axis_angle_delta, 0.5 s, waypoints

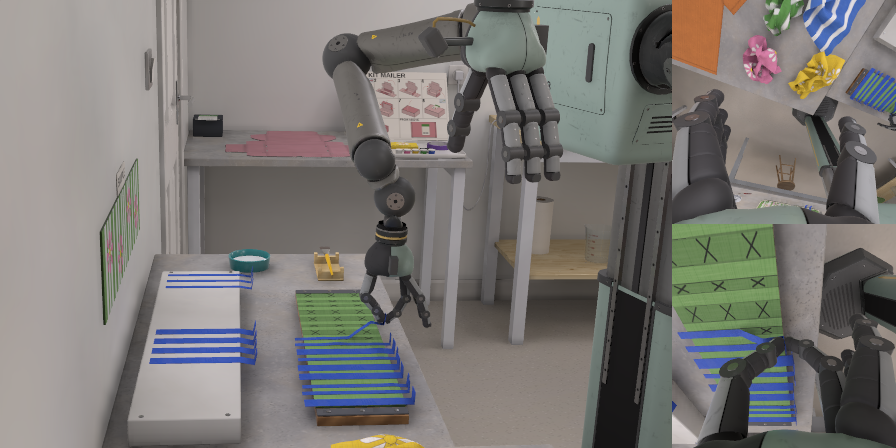R 323 -240 67, 3 -1 -100, -95 31 -4, 0, tips 0 -7 144, 23 79 145, 0 7 146, -23 78 145. L 548 424 528, 0 0 -100, 0 -100 0, 126, tips 0 76 145, 23 -74 147, 0 -74 147, -23 -74 147. Base. Camera 1093 1246 720, -39 -88 -27, -92 40 3

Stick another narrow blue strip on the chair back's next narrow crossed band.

right position: -0.6 0.2 -2.8; rotation: 0.56 0.83 0.01 2.0; thumb: 0.0 0.9 -0.5; index: 0.0 0.0 0.0; middle: 0.0 -1.7 -0.9; ring: 0.0 0.1 0.0
left position: 0.0 0.1 0.0; rotation: -1.00 0.03 -0.08 0.1
base: 0.0 0.0 0.0
